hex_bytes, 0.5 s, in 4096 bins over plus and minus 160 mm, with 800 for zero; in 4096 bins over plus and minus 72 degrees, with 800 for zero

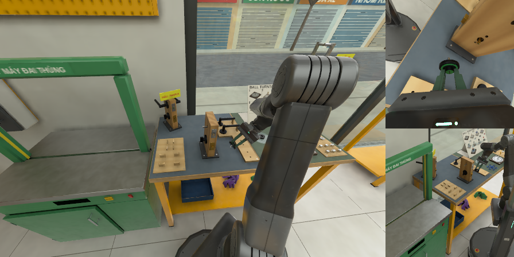R 242 513 526, -53 85 6, -55 -40 73, 21. Base. Head 47 38. Camera 589, 0 61 79, 100 0 0

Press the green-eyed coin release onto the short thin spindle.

93FA609327DBA09B27FD7800800800800800
